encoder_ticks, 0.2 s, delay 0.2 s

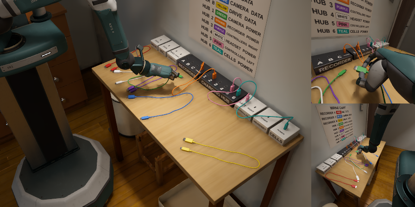R joints -62 65 105 -47 44, 322 555 52, -16 58 -80, 88 46 16, 5, tips 17 33 107, 19 60 108, 6 45 63. Torso joints 699. Base. Camera 1191 -76 897, -62 39 -68, 57 82 -5
1348,2785,3241,1513,2546,5,17,33,107,19,60,108,6,45,63,699,0,0,2048

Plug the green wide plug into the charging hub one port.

1349,2718,3219,1635,2358,0,19,41,104,20,51,103,6,44,63,699,0,0,2048
